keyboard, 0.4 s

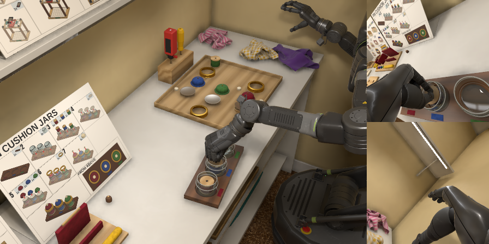R 467 842 1788, -70 41 59, -43 -90 11, 96, tips 15 -12 123, 21 106 124, 4 106 125, -13 107 122, -28 104 102. L 102 958 1003, 0 100 0, 100 0 9, 0, tips 14 -41 124, 17 -51 125, 6 -44 68, -10 -41 61, -21 -40 55. Base. Camera 1025, 0 63 78, 100 0 0

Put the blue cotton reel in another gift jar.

L> d2 r3 w2
